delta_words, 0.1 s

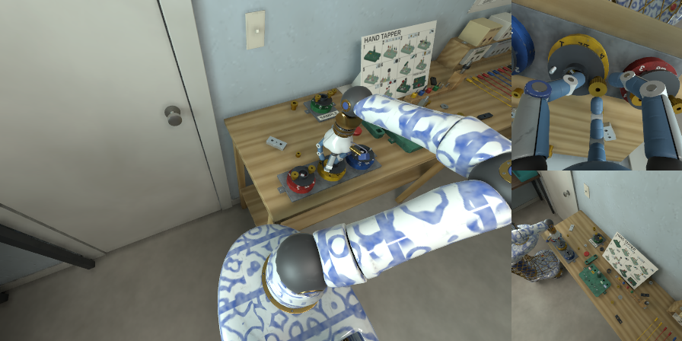R 253 595 455, 0 100 1, -99 0 -16, 35, tips 0 -26 147, 22 13 147, -22 13 147. Base. Head -22 55. Camera 675, 0 82 57, 100 0 0

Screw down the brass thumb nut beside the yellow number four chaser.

R left 1 down 1 ccw 2 close 1t500501500i500500500m500500500 B500500500
